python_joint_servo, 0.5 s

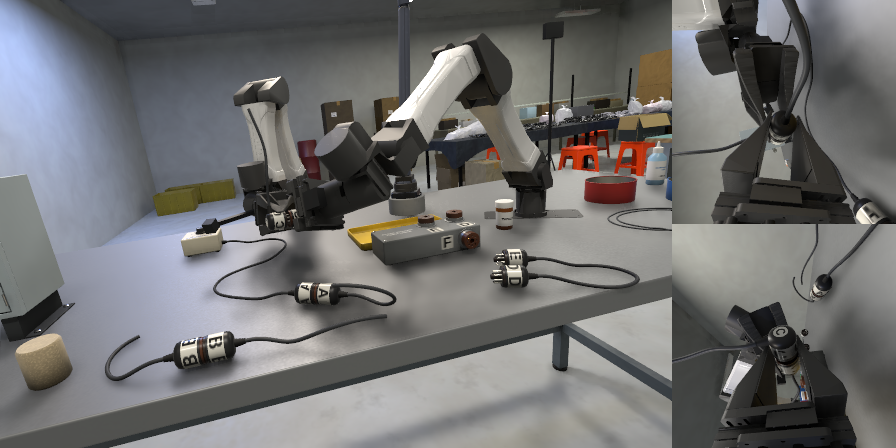R joints 7 20 157 -83 38 -99, 440 -145 103, 52 85 -4, 6 -9 -99, 31. L joints 32 42 84 2 29 39, 408 -111 100, -15 -94 -29, 33 23 -92, 31. Camera 977 197 250, -89 -38 -26, -36 92 -12
right.servo_j([0.123, 0.349, 2.743, -1.453, 0.670, -1.721])
right.gripper.move(0.031)
left.servo_j([0.561, 0.732, 1.463, 0.034, 0.500, 0.682])
left.gripper.move(0.031)

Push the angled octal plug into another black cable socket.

right.servo_j([0.131, 0.363, 2.760, -1.478, 0.680, -1.711])
right.gripper.move(0.021)
left.servo_j([0.563, 0.733, 1.490, -0.007, 0.495, 0.700])
left.gripper.move(0.021)
